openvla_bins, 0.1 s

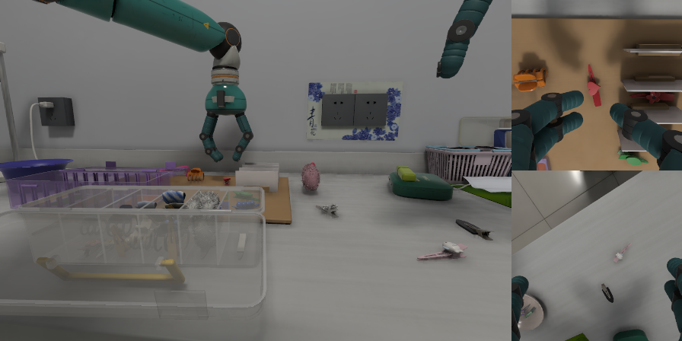R 226 -89 167, 0 98 17, -82 -10 56, 126, tips 0 -75 146, 12 74 147, -12 74 147. L -64 -36 550, 1 99 17, 99 2 -16, 25, tips 0 21 146, 12 -20 146, -12 -21 147. Base. Head 34 10. Camera 884, 0 -98 -17

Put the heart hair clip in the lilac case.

128 128 128 128 128 128 255 128 128 128 128 128 128 128 128 128 127 133 130 128 128 128 50 128 128 128 128 128 128 128 128 128 128 128 128 128 128
